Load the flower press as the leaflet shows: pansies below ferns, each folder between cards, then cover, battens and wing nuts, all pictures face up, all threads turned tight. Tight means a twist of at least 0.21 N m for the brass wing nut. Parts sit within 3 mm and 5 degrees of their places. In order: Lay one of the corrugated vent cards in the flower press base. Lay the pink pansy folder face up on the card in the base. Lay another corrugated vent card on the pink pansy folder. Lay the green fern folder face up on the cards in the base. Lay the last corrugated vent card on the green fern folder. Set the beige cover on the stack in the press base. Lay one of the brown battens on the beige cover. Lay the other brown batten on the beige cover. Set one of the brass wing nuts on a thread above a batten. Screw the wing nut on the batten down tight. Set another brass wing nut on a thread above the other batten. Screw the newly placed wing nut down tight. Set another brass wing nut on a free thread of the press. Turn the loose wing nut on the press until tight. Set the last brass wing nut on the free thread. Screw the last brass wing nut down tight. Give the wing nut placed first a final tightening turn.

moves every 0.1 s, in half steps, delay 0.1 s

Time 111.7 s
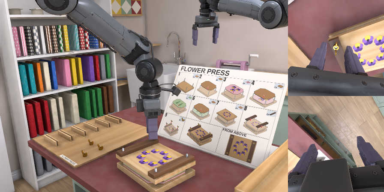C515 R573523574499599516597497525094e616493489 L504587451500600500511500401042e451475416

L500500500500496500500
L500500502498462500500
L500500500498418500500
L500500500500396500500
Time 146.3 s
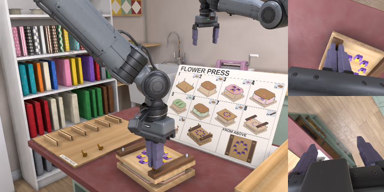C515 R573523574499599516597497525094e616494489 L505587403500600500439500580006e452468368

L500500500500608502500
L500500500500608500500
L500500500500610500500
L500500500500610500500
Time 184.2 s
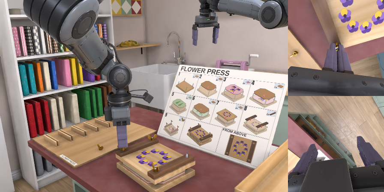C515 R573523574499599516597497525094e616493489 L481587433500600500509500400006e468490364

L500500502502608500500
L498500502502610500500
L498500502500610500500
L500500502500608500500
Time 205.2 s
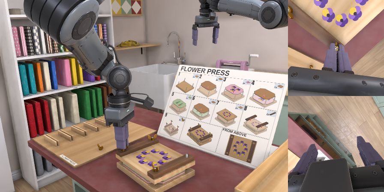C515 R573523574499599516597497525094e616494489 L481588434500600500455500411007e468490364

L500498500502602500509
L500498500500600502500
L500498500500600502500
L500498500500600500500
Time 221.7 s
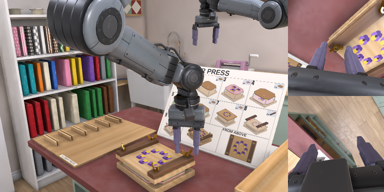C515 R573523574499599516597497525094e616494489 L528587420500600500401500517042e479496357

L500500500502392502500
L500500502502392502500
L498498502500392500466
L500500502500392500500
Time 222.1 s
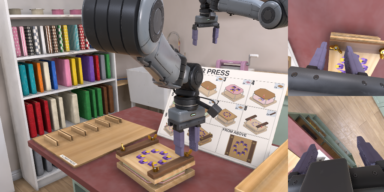C515 R573523574499599516597497525094e616494489 L528587420500600500422500438042e495496345

L500500502500400502500
L498498502502440502500
L500498500502480500500
hold
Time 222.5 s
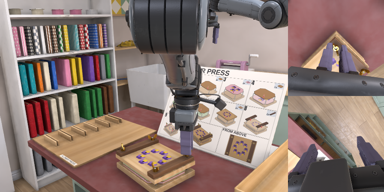C515 R573523574499599516597497525094e616494489 L528587420500600500470500405012e510496339

hold
hold
hold
L500500502500548500500
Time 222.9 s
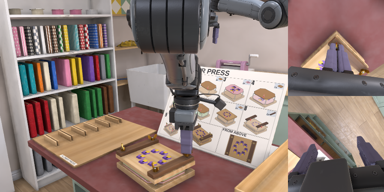C515 R573523574499599516597497525094e616494489 L528587420500600500470500405006e510496339

L500500502500594500500e425502527
L498500502500608500500
L500500502500610500500
L502502500500610500500
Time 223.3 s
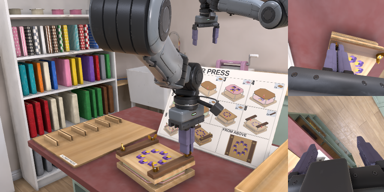C515 R573523574499599516597497525094e616493489 L528587420500600500418500443006e498496344

L502502500500610500500
L502500500500610500500
L502500500500610500500
L502500500500608500500
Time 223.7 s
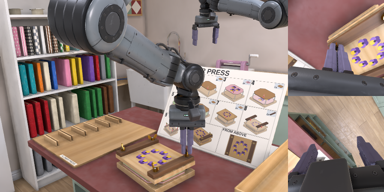C515 R573523574499599516597497525094e616494489 L528587420499600500403499524006e481495355

L500500500498608500500
L502500500498608500500
L502500500500608500500
L500500500500610498500
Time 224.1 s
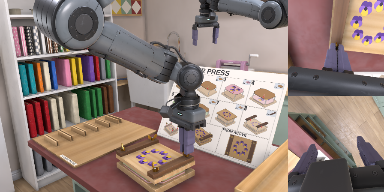C515 R573523574499599516597497525094e616494489 L528587420499600500452500588006e469494368

L500500500498608500500
L500500500500608500500
L500500500500608500500
L500500500500608500500
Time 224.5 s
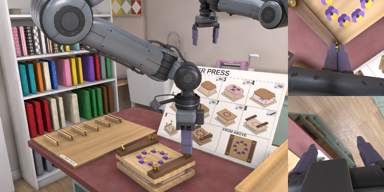C515 R573523574499599516597497525094e616494489 L528587420500600500534500594006e463492379

L500500500500610500500
L500500500500610500500
L500500500500608500500
L500500500500608500500
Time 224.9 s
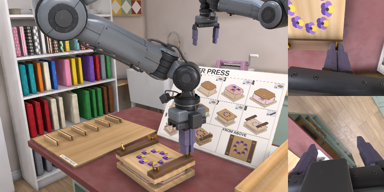C515 R573523574499599516597497525094e616494489 L528587420500600500593500538006e459490388

L500500500500608500500
L500500500500608500500
L500500502500610500500
L502500502500610500500
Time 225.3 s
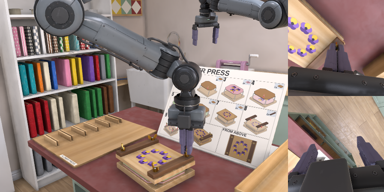C515 R573523574499599516597497525094e616494489 L528587420499600500590501457006e457488395

L502500500500608500500
L502500500500608498500
L502500500498602498536
L502500500498564500500
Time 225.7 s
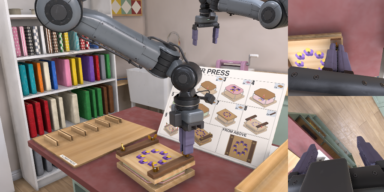C515 R573523574499599516597497525094e616494489 L528587420500600500529500404006e455486403

hold
L500500498500502500500
hold
hold
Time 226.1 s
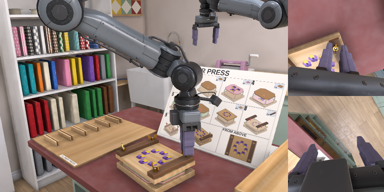C515 R573523574499599516597497525094e616493489 L528587420500600500511500401034e455486406

hold
hold
L500500500500492500500
L500500502500454500500
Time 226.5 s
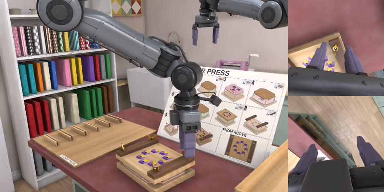C515 R573523574499599516597497525094e616493489 L528587420500600500512500401042e455486406

L500500502500412500500
L500500498500394500500
L498500498500392500500
L500500500500392500500
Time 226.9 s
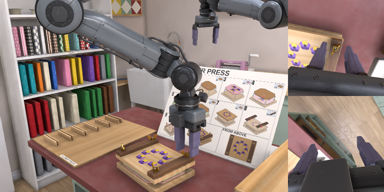C515 R573523574499599516597497525094e616493489 L528587420500600500570500428042e456487401

L500500502500390502500
L500500502500390502500
L502500500502392500500
L500500500502392500500
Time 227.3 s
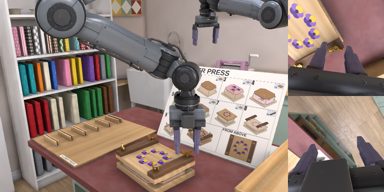C515 R573523574499599516597497525094e616493489 L528587420500600500600500504042e458489393

L500500500500390500500
L500500500500390500500
L500500500500392500500
L500500500500392500500
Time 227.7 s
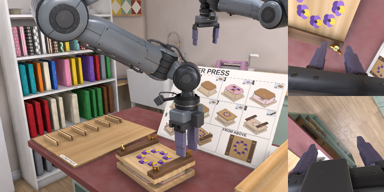C515 R573523574499599516597497525094e616493489 L528587420500600500564500577042e460491385

L500500502500390500500
L500500500500390500500
L500500500500392500500
L500500500500392500500
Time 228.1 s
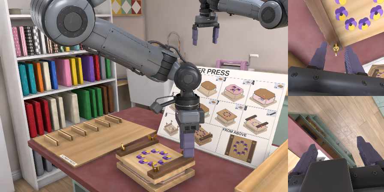C515 R573523574499599516597497525094e616493489 L528587420500600500485500599042e464492376

L500500500500392500500
L502500500500392500500
L502500502500392500500
L500500502500392502500e559510436
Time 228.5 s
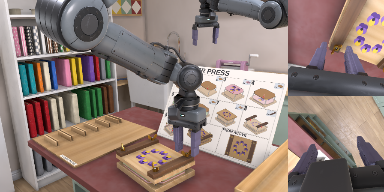C515 R573523574499599516597497525094e616493489 L528587420501600500417500555042e472494365

L500500500500392502500
L500500498500392500500
L498498502502392500500
L500498502500392500500
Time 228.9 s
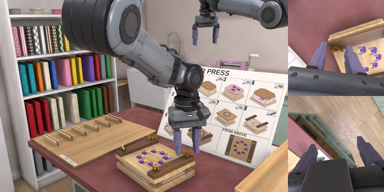C515 R573523574499599516597497525094e616494489 L528587420500600500403500475042e487496351

L500500502500392500466e569500461
L500500502500392502500
L496498503500400502500
L502500500502438500500
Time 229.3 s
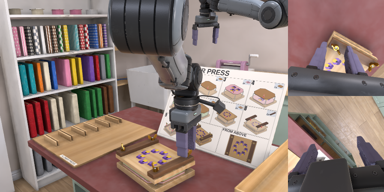C515 R573523574499599516597497525094e616494489 L528587420500600499462499408038e508496340

hold
hold
hold
hold
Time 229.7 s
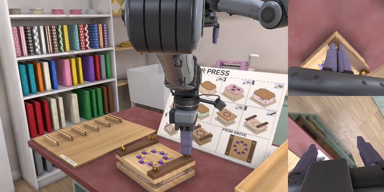C515 R573523574499599516597497525094e616494489 L528587420500600500470500405006e509496339

hold
L500500502500546500500
L500500502500592500500
L498500502500610500500e419502537
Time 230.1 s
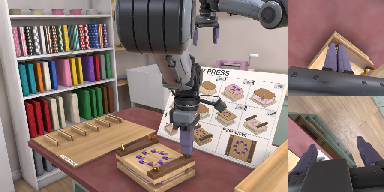C515 R573524574499599516597497525094e616494489 L528587420500600500448500415006e506496340

L500500502500610500500
L502500502500610500500
L502500500500610500500
L502500500500612500500
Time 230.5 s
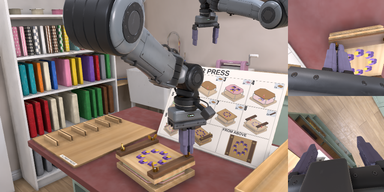C515 R573523574499599516597497525094e616494489 L528587420499600500402500481006e488496350

L502500500498610500500
L502500500498610500500
L502500500500610498500
L500500500500608498500
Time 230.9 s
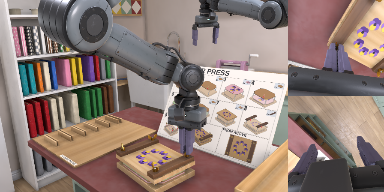C515 R573523574499599516597497525094e616494489 L528587420499600500421499561006e474495363

L500500500500608500500
L500500500500608502500
L500500500500608500500
L500500500500608500500
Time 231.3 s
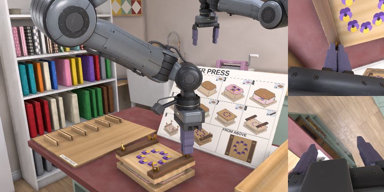C515 R573523574499599516597497525094e616494489 L528587420500600500492500600006e465493375

L500500500500608500500
L500500500500610500500
L500500500500608500500
L500500502500608500500
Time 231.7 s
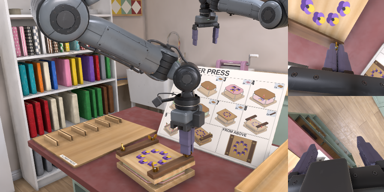C515 R573523574499599516597497525094e616494489 L528587420500600500569500572006e461491384

L500500502500608500500
L500500502500610500500
L500500502500610500500
L500500502500608500500
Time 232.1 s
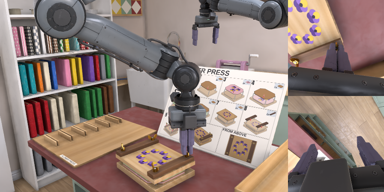C515 R573523574499599516597497525094e616494489 L528587420500600500600500497006e458489392

L502500502500608500500
L502500500500608498500
L502500500500610498500
L500500500500610500500
